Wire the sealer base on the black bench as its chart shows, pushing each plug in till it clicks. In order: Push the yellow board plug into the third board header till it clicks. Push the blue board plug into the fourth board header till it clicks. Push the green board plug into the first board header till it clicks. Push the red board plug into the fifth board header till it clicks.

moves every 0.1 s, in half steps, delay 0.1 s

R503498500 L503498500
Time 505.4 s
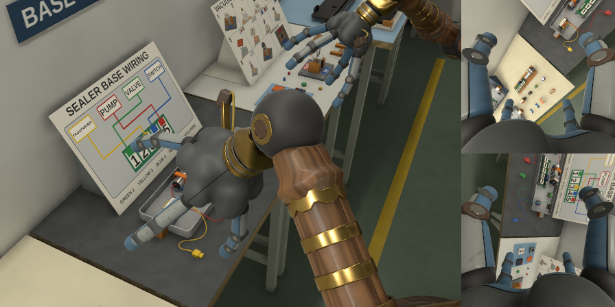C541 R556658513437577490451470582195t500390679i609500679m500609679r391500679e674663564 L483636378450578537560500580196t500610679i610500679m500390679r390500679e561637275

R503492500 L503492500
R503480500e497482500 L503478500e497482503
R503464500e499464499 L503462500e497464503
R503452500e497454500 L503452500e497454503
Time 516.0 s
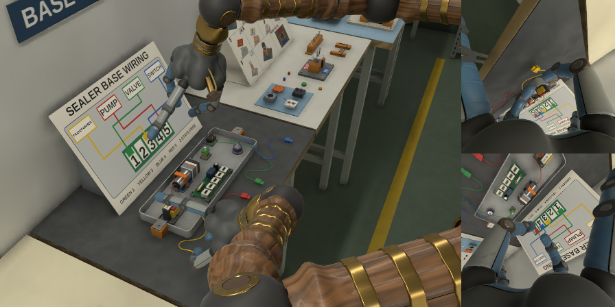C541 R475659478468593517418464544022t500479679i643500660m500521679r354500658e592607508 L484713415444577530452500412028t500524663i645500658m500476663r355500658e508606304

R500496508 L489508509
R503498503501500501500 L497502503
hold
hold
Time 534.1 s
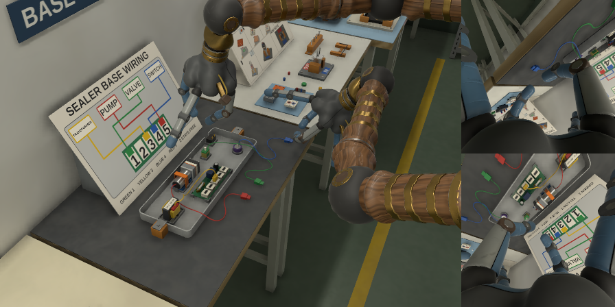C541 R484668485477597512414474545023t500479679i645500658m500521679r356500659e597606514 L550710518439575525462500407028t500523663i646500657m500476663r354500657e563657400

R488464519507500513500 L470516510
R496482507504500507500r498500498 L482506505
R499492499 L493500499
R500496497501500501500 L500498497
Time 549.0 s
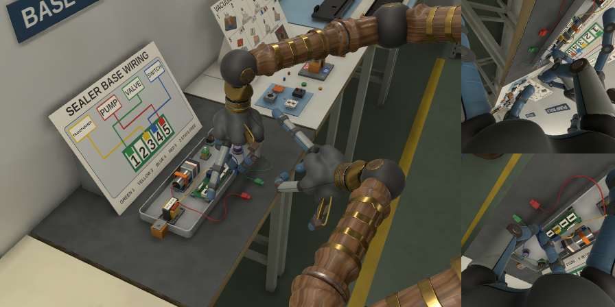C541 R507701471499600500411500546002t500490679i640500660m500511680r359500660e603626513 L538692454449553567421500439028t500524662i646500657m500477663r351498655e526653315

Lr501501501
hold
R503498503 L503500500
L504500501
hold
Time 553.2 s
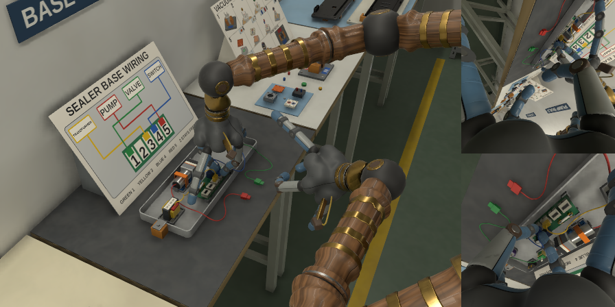C541 R495710478500600504411498546006t500487680i644500658m500512679r357500658e594626504 L538692455448553567421500439028t500524662i646500657m500477663r354500657e526653316

R503498500t500496499m500505499
Rt500499500m500502501
Rt500501500m500500501
hold
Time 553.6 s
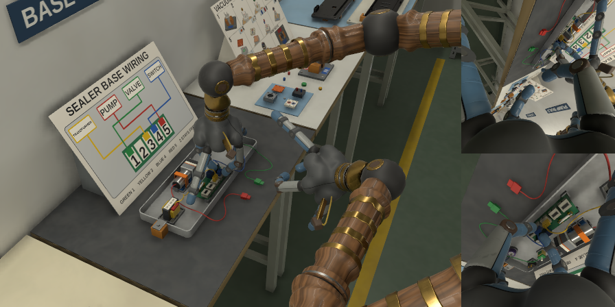C541 R495710478500600504412498547014t500482678i646500657m500516678r354500657e594626504 L538692455448553567421500439028t500524662i646500657m500477663r354500657e526653316

hold
R503496500t500501500m500500501
R503490500
R503484500
R503482500494500500500
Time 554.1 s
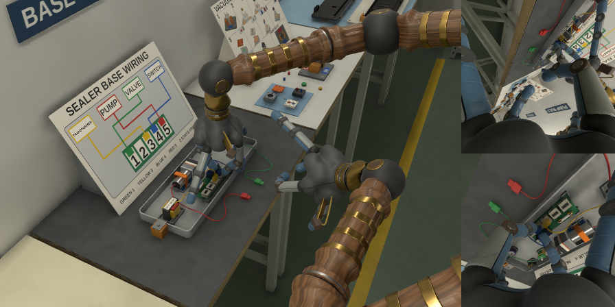C541 R495709478500600504412498547012t500484678i646500657m500516679r354500657e595626504 L538693455449553567421500439028t500524662i646500657m500477663r354500657e526653316

R501486501492500500500
hold
hold
hold
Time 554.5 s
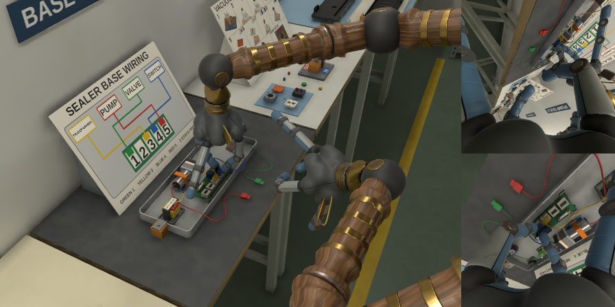C541 R495707479500600500412500547012t500484678i646500657m500516679r354500657e595625505 L538692455449553567421500439028t500524662i646500657m500477663r354500657e526653316

Rt500501501m500498500
R504500499t500504501m500494500
R504502499t500505500
R503504500t500506499m500494499
R501506499t500506500m500493500
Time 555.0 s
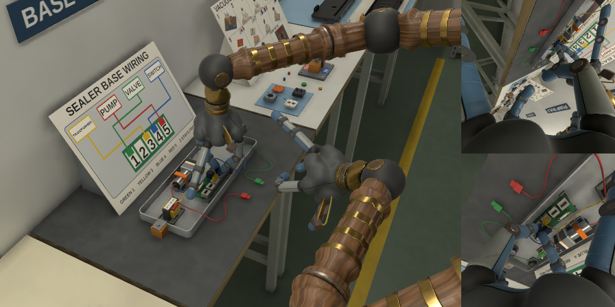C541 R495707478500600500412500547005t500487679i646500657m500512680r354500657e595626505 L538692455449553567421500439028t500524662i646500657m500477663r354500657e526653316

R501508499t500505500m500493501
R503508500t500505500m500493501e494498494
R503510500t500507500m500499498
R503512500t500508497i499500501m500490495r501500501
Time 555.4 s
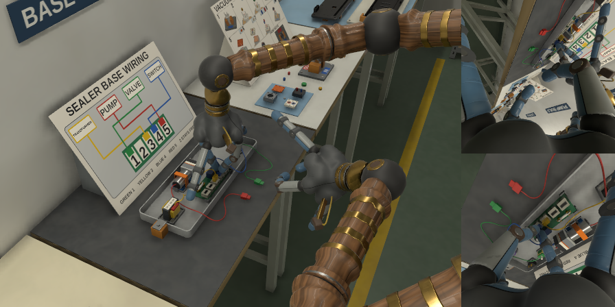C541 R495708478500600500412500547000t500492680i646500657m500507682r354500657e595625505 L538692454448553567421500439028t500524662i646500657m500477663r354500657e526653316

Rt500515490i495500504m500477487r505500505
Rt500520485i493500506m500464479r508500506
Rt500523484i492500506m500462477r508500506
Ri492500506r508500506
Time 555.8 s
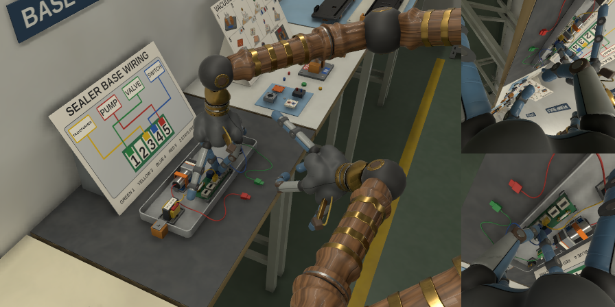C541 R494708479500600500412500547000t500492680i642500661m500506682r358500661e595625505 L538692455448553567421500439028t500524662i646500657m500477663r354500657e526653316

Ri492500506r508500506
R506510497t500523484m500467478
R506504497t500513490i501500499m500481488r500500499
R504498499t500497496i509500493m500503496r490500492
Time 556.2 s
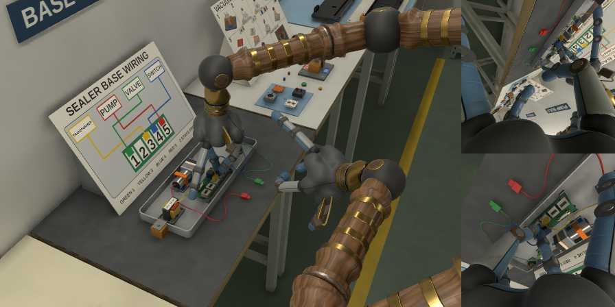C541 R494708479500600500412500547000t500491681i633500668m500504681r368500668e595625505 L538692455448553567421500439028t500524662i646500657m500477663r354500657e526653316

R504498499t500490498i513500490m500516497r486500489
R506494497t500487499m500519498r491500493
R504478499t500488501m500520499r494500496
R503464500t500495501m500509501r497500498
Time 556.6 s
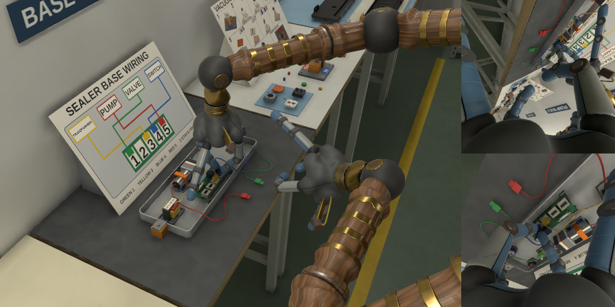C541 R495708478500600500412500547012t500482678i645500659m500514678r357500660e595625505 L538693455449553567421500439028t500524662i646500657m500477663r354500657e526653316

R503444500t500500501m500502501
R500426500t500502500m500498501e494464509 L500502503499498499500
R496414499m500497500e487456504 L495510511496492496500
R487410493503500503500e482452499 L489518523493486493500
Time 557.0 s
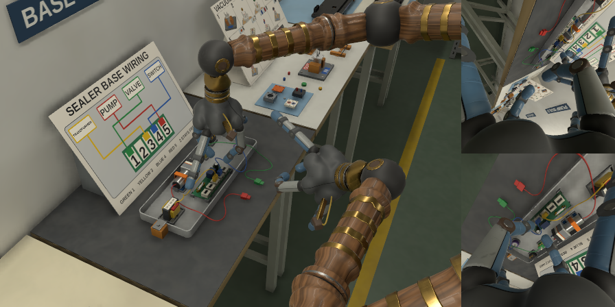C541 R495696478500600500412500547025t500478679i646500658m500523679r354500657e595620507 L538693455448553567421500439028t500524662i646500657m500477663r354500657e526654316

R469416486507500513500 L482528533490480490500
R452422481512500522500 L478534540488476486500
R442428480515500525500 L477536541487474485500
R439430477515500525500e474462481 L478536540486474486500
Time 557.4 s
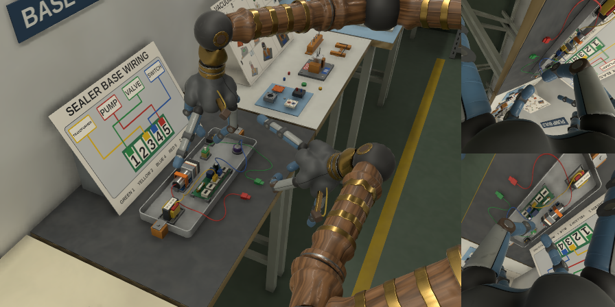C541 R487678476491599505412489546023t500478679i646500658m500521679r354500657e592611508 L533699461444562555430502428028t500524662i646500657m500477663r354500657e529659328

R439430477513500527500e476462482 L478536540486474486500
R445436480512500525500 L475536540488474486500
R460454484510498518500 L468538541491478489500
R477470489507498513500 L461536537493486493500
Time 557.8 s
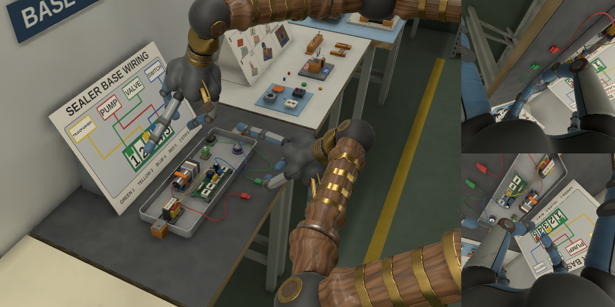C541 R473663472473595515416469545023t500478679i646500658m500521679r354500657e587603504 L527708470443574537446501416028t500524662i646500657m500477663r354500657e534663346

R490486493 L466526526497494497500
L478516514
L487506504
L496502501
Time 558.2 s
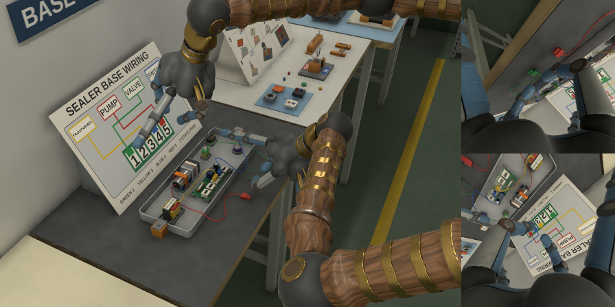C541 R469659471467593518418463543023t500478679i646500658m500521679r354500657e586601503 L520715476444577530453500412028t500524662i646500657m500477663r354500657e535662353

hold
hold
L500504500500502500500t500499500m500501500e496492501
R501498499 L500512500500504500500m500501499
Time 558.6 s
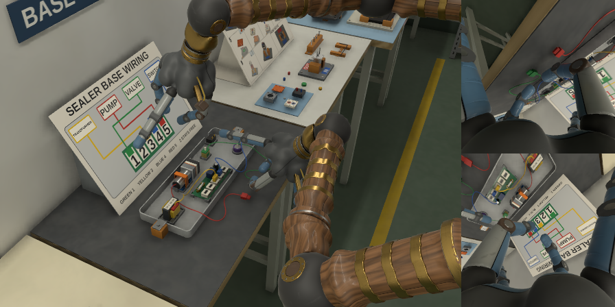C541 R469659471467593518418463543023t500478679i646500658m500521679r354500657e586601503 L519715476443576531452500412028t500524662i646500657m500477663r354500657e535662353

L497516500500504500500t500498499i496500503m500504498r504500503
L497516500t500501500i500500501m499500500r500499500
L500514500500502500500t500499499i499500501m500503499r501500501
L503512500t500499501i502500498m500500501r498500498
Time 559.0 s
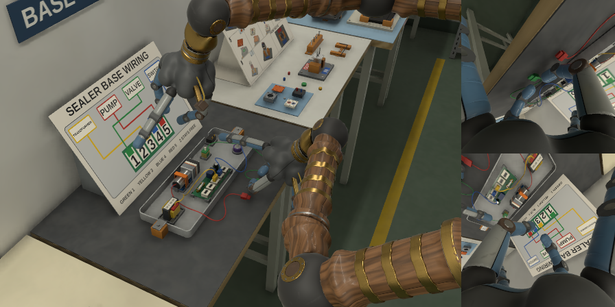C541 R469659471467593518418463543023t500478679i646500658m500521679r354500657e586601503 L519719477444577532450500413024t500522662i644500659m500479662r356500659e535662353

L501508499t500499500i501500500m500501500r500501500
L503506497t500498499i496500503m500504498r504500503
Lt500500501i501500500m500501500r499500499
Lt500498500i498500501m500503499r501500501
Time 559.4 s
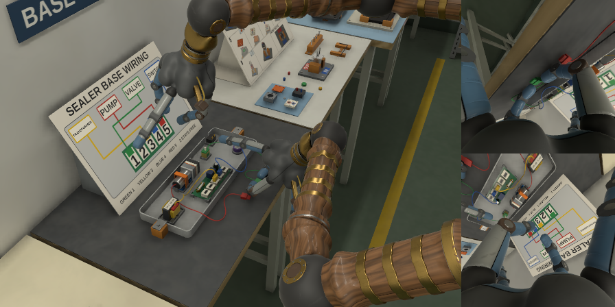C541 R469659471467593518418463543023t500478679i646500658m500521679r354500657e586601503 L519721477444577532450500414022t500521662i645500658m500480662r356500659e536663352

Lt500497499i494500505m500504498r505500504
Lt500501502i502500499m500498502r498500499
L503502500501500501500t500499502m500500502
L503502500507500513500t500497502m500502503
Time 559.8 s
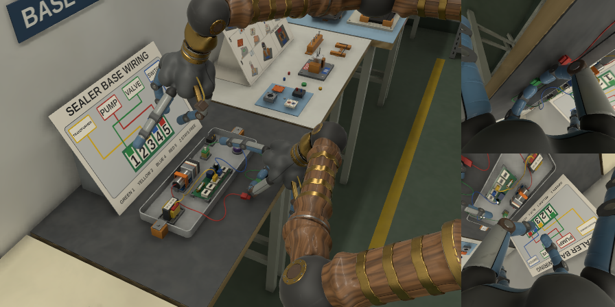C541 R469659471467593518418463543023t500478679i646500658m500521679r354500657e586601503 L519721476444577532450500414017t500519661i641500662m500483660r358500661e536663352

L500502500513500521500
L501502501510500515500t500496501m501504501
Lt500501500m501501499
L500504500t500499498i498500502m501503497r501500500
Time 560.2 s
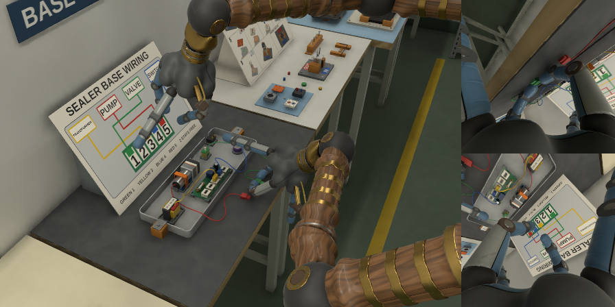C541 R469659470467593518418463543023t500478679i646500658m500521679r354500657e586601503 L519720477437568537450500414013t500517663i646500658m499484663r355500659e537665350

Lt500497497i493500506m500506495r505500504
Lt500496497m500507495r508500507
L503500500t500496498i492500506r508500506
L503494500i492500506m501506496r506500504
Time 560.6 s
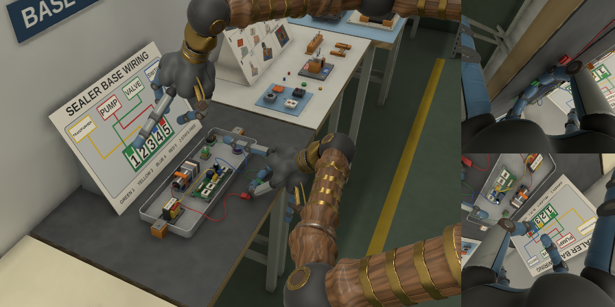C541 R469659471467593518418463543023t500478679i646500658m500521679r354500657e586601503 L518721477437568537450500414012t500516661i641500662m499485662r363500665e537665350

L504486499i492500506r505500504
L508468494i492500505m500504497r507500504
L514450491t500499499i492500505m500502499r506500504e486486500
L517426488t500499500i496500503m500501500r502500501e480478503
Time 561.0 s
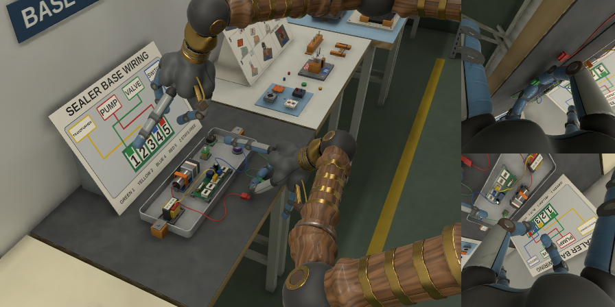C541 R469659471467593518418463543023t500478679i646500658m500521679r354500657e586601503 L519717476437568537450500414011t500516662i632500669m500485661r369500670e537665350

L515408490i496500502m500503499r501500500e479474507
L508406489504500510500t500498499i498500501m500504498e480476503
L497414489510498521500t500497498i499500500m500505497r503500502e483482497
L491428486519496532500t500496497i496500502m500505496r506500503e487488487
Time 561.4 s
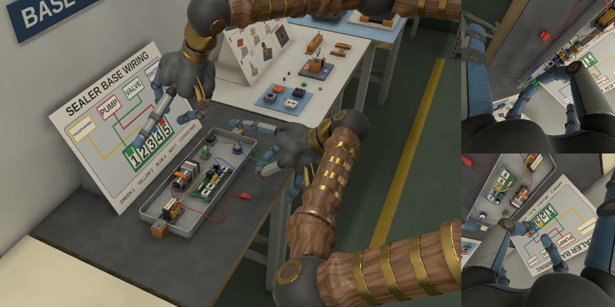C541 R469659471467593518418463543023t500478679i646500658m500521679r354500657e586601503 L522700474435566538449500414012t500517662i625500673m500485662r374500672e532660350

L490438482525498541500i494500503m500506496r507500503e490492482
L488444478528498546500t500496497i494500503r504500502e490494479
R506498497 L487452476526496548500i495500502r505500502
R524498490497500494500 L491468480526498548500i495500502m500506496r504500502
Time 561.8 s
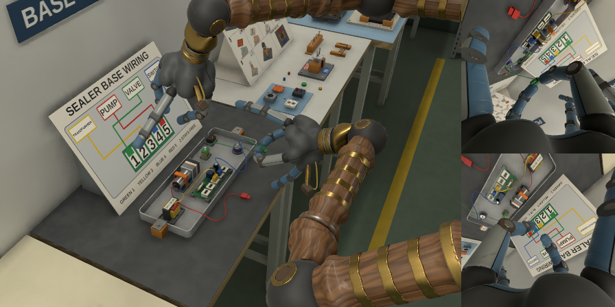C541 R469659471467593518418463543023t500478679i646500658m500521679r354500657e586601503 L519685471420539545451500413011t500516662i621500675m500485662r380500675e530658346

R546500481493502487500 L494484486528498549500
R569502469487502479500e506502506 L496494487528498549500e504502510
R584502462485500472500e507502507 L497496489526498548500
R591502460484500471500e507510507 L494494489526500548500e514514514
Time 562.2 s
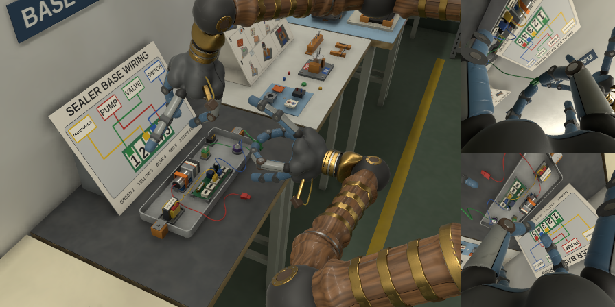C541 R479660466476596513415472545023t500478679i646500658m500521679r354500657e588602505 L517679467412499548452500412011t500516662i616500677m500485662r384500677e530658345

R593506459484500471500e509518506 L493496487526500548500e531536502
R589514469488500475500e514524511 L491496486526498548500e544548498
R583526480491500480500e523530517 L494498486526498548500e541542509
R572536495493500487500e529534522 L494498486525500549500e540536519
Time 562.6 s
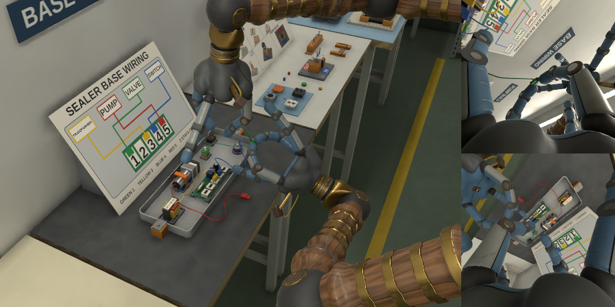C541 R499662458494600503412493547023t500478679i646500658m500521679r354500657e592605509 L515676465419460543453500412011t500516662i616500677m500485662r384500677e535664346

R557540508e531532522 L491496489525500546500e543536522
R540538514 L494498492517500534500e538530521
R527530515 L498498493510500521500e524516518
R517518511 L500498494506500511500
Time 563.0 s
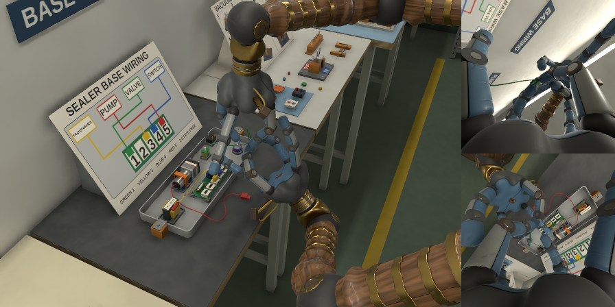C541 R511670459499600500412499547023t500478679i646500658m500521679r354500657e599612514 L514675462437430534453499412011t500516662i616500677m500485662r384500677e544672349

R509510506 Lt500497499m500504498e513510504
R506504503 L500498497t500499499i503500498m500502499r497500498
Li507500497r493500497
Lt500498499i509500496r491500496
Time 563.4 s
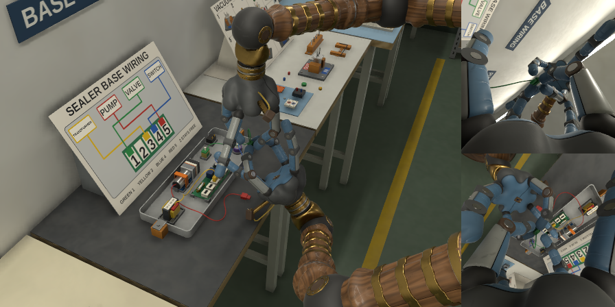C541 R513673461500600500412500547023t500478679i646500658m500521679r354500657e602614516 L514675462441426532453499412012t500516662i616500677m500485662r384500677e546673350

R501500499 Li508500496r492500496
hold
Li504500498r497500498
hold
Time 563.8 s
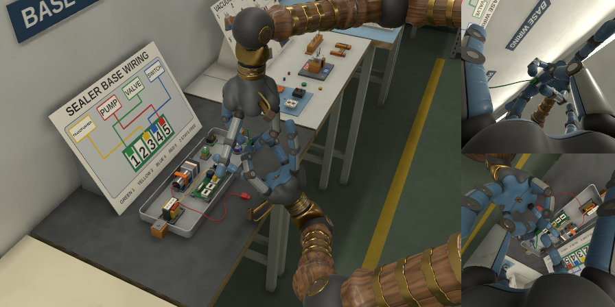C541 R513673462500600500412500547023t500478679i646500658m500521679r354500657e602614516 L514675462441426532453499412012t500516662i625500672m500485662r374500672e546673350

hold
hold
hold
R501498496
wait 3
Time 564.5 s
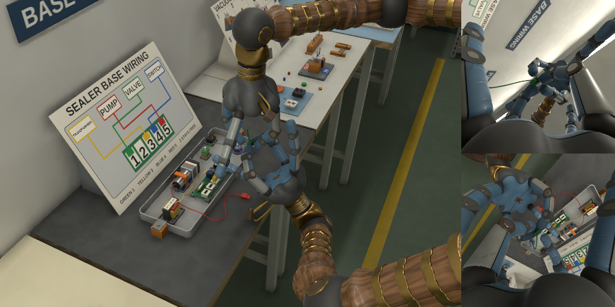C541 R513673461500600500412500547023t500478679i646500658m500521679r354500657e601614516 L514675462441426532453499412012t500516662i628500671m500485662r373500671e546673350

Rt500505500m500496500
R503500500
Rt500505500m500495500
R503500500t500506500m500495500
Rm500495500
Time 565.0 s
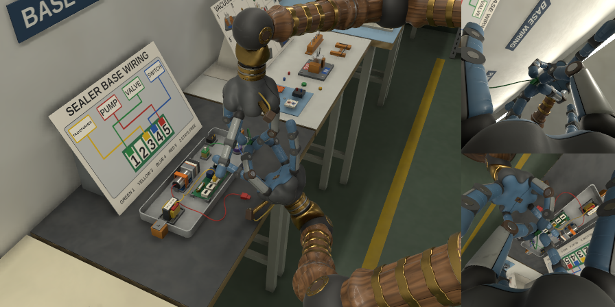C541 R514674461500600500412500547014t500483679i646500658m500517679r354500657e602614516 L514675462441426532453499412012t500516662i628500671m500485662r373500671e546673350

R501498499t500506500m500495500
Rt500507499m500495500
Rt500507499m500499500
Rt500509494i498500501m500489493r502500501 L503498497m498503498r499500499
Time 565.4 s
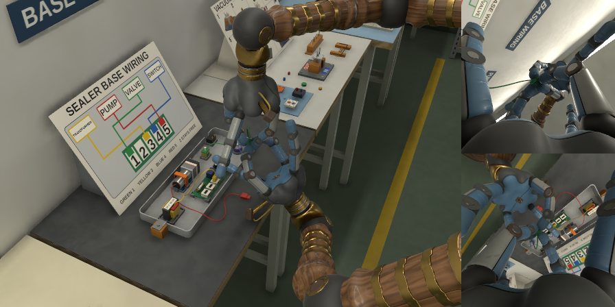C541 R514674461500600500412500547006t500488681i646500658m500513680r354500657e602614516 L513675462441426532453499412012t500516662i628500671m500485663r373500671e546673350

Rt500515489i495500504m500478485r505500504 Lt500497498i499500500m498504498r501500500
Rt500521485i492500506m500469478r508500506 Lt500496497i497500501m498505497r504500502
Ri492500506m500472481r508500506 Li495500503r507500504
Ri492500506r508500506 Li492500504m499506496r507500504
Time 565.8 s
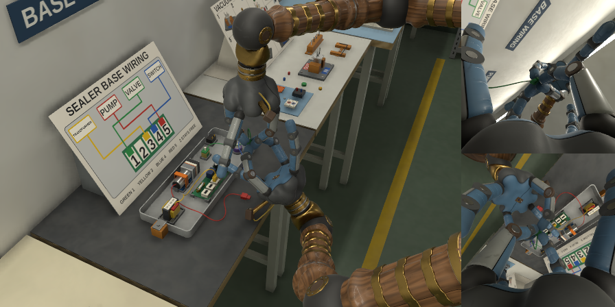C541 R514674461500600500412500547003t500489679i640500662m500511678r360500662e602614516 L514675462441426532453499412012t500516662i626500672m499485663r375500672e546673350

Ri492500506r508500506 Lt500495496i492500504m499507495r507500504
Ri492500505r508500505 Lt500496497i496500502m499505496r503500502
Ri492500505r508500505 Lt500499499i503500499m500502499r499500499
Ri492500505m501474482r508500505 Lt500501500i506500497m500499500r496500498
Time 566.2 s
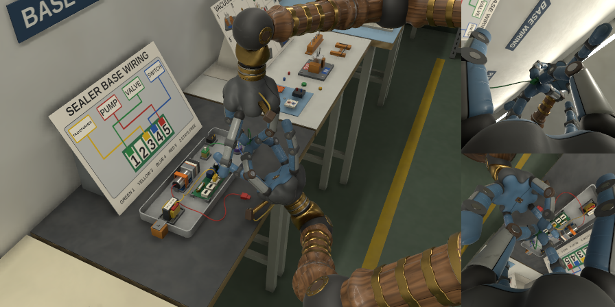C541 R514674461500600500412500547003t500489679i630500669m500511678r370500669e602614516 L514675462441426532453499412012t500516662i619500675m499485663r381500676e546673350

Ri492500505r508500505 Lt500502500m500498500
Ri491500505r509500505 Lt500502500m500498500
Ri492500504r508500504 Lt500502500m500497500
Lt500505500i504500498m500494500r496500497
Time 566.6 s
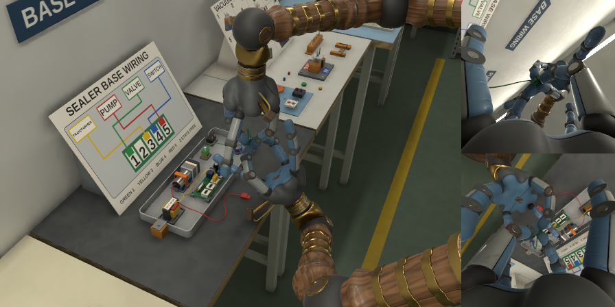C541 R514674462500600500412500547002t500489679i621500675m500511678r379500675e602614516 L514675462441426532453499412017t500519663i624500673m500483663r378500674e546673350

Ri496500502r504500502 Lt500505500i512500492m500494500r486500492
Li515500490r484500489
Li515500489r485500489
Li511500492r493500495
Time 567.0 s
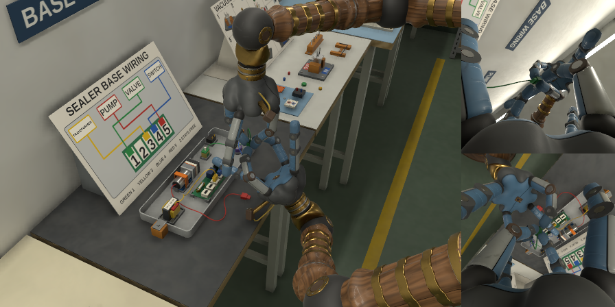C541 R514674462500600500412500547002t500489679i616500677m500511678r384500677e602614516 L514675461441426532453499412027t500524663i637500665m500477663r363500665e546673350

Lr491500492
Li503500497r491500492
Li501500499
L504498496i501500499
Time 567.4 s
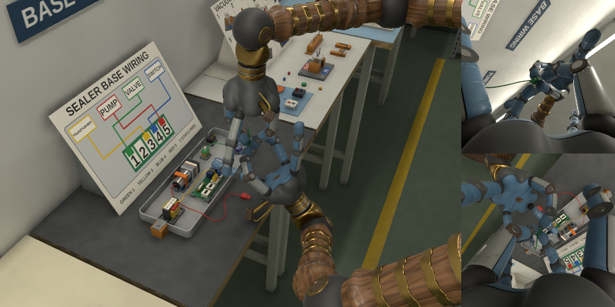C541 R514674462500600500412500547002t500489679i616500677m500511678r384500677e602614516 L514675461441426532453499412028t500524663i644500659m500476663r356500659e546673350

L514500491
R500502497 L527502484
R491520492 L543506475e527528476
R481542485 L552506470e531532463
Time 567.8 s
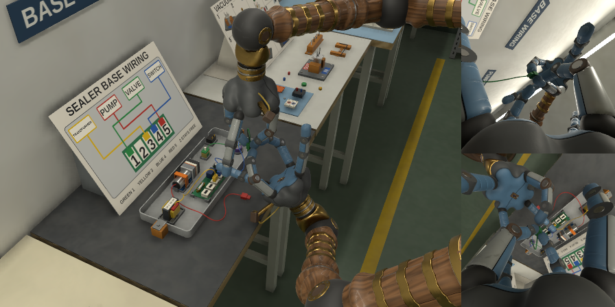C541 R513674461500600500412500547002t500489679i616500677m500511678r384500677e602614516 L518675459441426532453499412028t500524663i646500658m500476663r354500658e546674348

R471566478503500500500 L553506465490510490500e498508442
R463580475 L549504464480520480500e466484417
R457582475 L546502464471528475500e456470402
R456578479 L546500464468532472500e448456399
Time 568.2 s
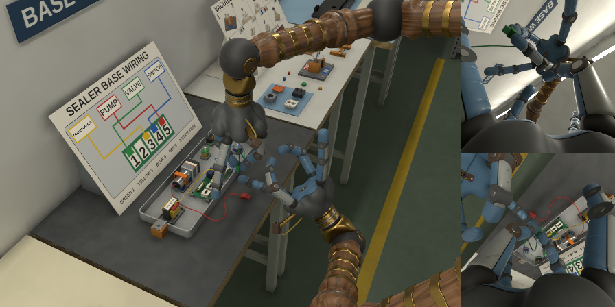C541 R506690457501600501412500547002t500489679i616500677m500511678r384500677e597619509 L529677453437437546444496417028t500524663i646500658m500476663r354500658e547676334

R463556489 L548498463466534469500e442440405
R475534498 L550500462464536468500e438426412
R486514500 L549500464464536468500e446422412
R496504501 L548502465464536468500e452418417
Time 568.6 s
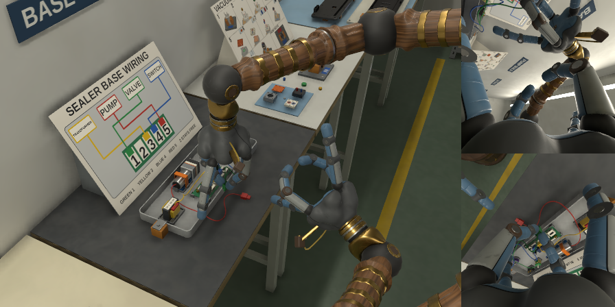C541 R498701455501600501412500547002t500489679i616500677m500511678r384500677e591624501 L539679446441468574424493436028t500524663i646500658m500476663r354500657e535664313

L536504468464534468500
L522506474464530468500
L498514484463514469500e467426459
L476520493461496474500e486464480
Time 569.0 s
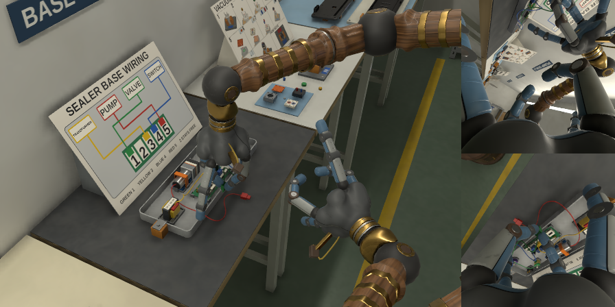C541 R498701455500600501412500547002t500489679i616500677m500511678r384500677e591624501 L546681440455504589411500455028t500524663i646500658m500476663r354500657e525645297

R503498500 L462524499459484477500e478470514
L452528504459482477500e465456542
L449530506460482478500
L458522503467484482500
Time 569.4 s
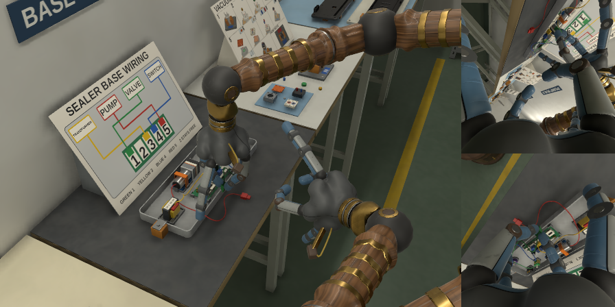C541 R498701455500600501412499547002t500489679i616500677m500511678r384500677e591624501 L536689439450538578416502445028t500524663i646500658m500476663r354500657e520637298

L470514502476488488500
L486506500487494493500
L499500501496498499500
hold
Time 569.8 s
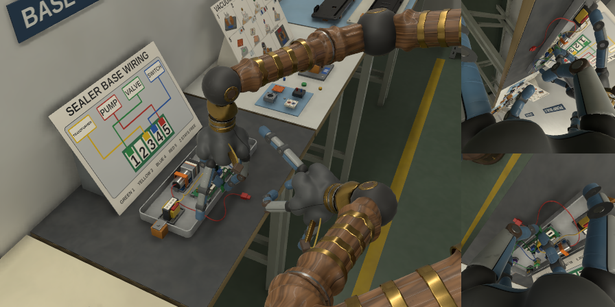C541 R498702455500600501412499547002t500489679i616500677m500511678r384500677e591624501 L530692439449553568420500440028t500524663i646500658m500476663r354500657e515630305

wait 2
L503500500
hold
R504498501 L503500500
hold
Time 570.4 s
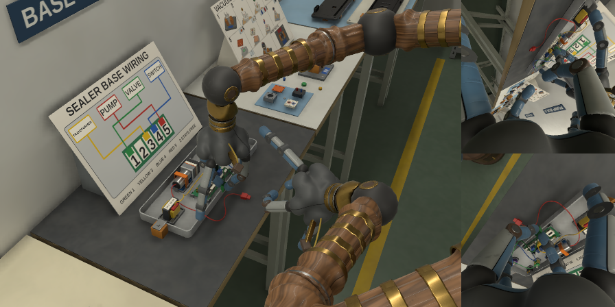C541 R498701455500600501412499547002t500489679i616500677m500511678r384500677e591624501 L530692439448553568421500439028t500524663i646500658m500476663r354500657e515631305

hold
hold
R493502504
R483508509501500499500
R476512513501500496500
